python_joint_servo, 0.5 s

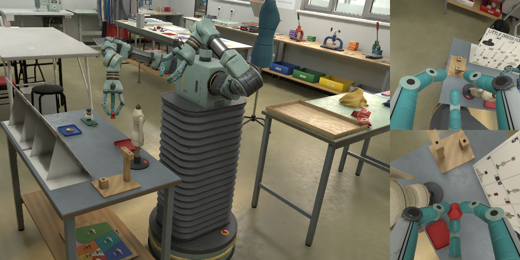R joints 107 27 -99 100 -100 79 -75, 523 -28 264, 15 31 -94, 58 -80 -17, 20, tips 0 -18 146, 15 8 146, -16 9 146. L joints 121 57 -65 122 -131 131 -27, 430 270 499, 64 -6 -77, 52 -70 49, 32, tips 0 24 146, 21 -12 146, -21 -12 146. Torso joints 336. Base. Camera 1238 1471 882, -58 -72 -38, -80 60 8
right.servo_j([1.874, 0.467, -1.727, 1.740, -1.750, 1.375, -1.305])
right.gripper.move(0.020)
right.move_thumb(0.000, -0.018, 0.146)
right.move_index(0.015, 0.008, 0.146)
right.move_middle(-0.016, 0.009, 0.146)
left.servo_j([2.119, 1.001, -1.136, 2.133, -2.287, 2.294, -0.475])
left.gripper.move(0.032)
left.move_thumb(0.000, 0.024, 0.146)
left.move_index(0.021, -0.012, 0.146)
left.move_middle(-0.021, -0.012, 0.146)
torso.move(0.336)
base.move(0.000, 0.000, 0.000)

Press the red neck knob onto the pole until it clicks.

right.servo_j([2.056, 0.471, -1.621, 1.898, -1.603, 1.488, -1.294])
right.gripper.move(0.005)
right.move_thumb(0.000, -0.003, 0.139)
right.move_index(-0.003, -0.002, 0.135)
right.move_middle(0.003, -0.002, 0.135)
left.servo_j([2.117, 1.001, -1.136, 2.134, -2.288, 2.293, -0.475])
left.move_thumb(0.000, 0.025, 0.146)
left.move_index(0.021, -0.011, 0.147)
left.move_middle(-0.020, -0.011, 0.147)
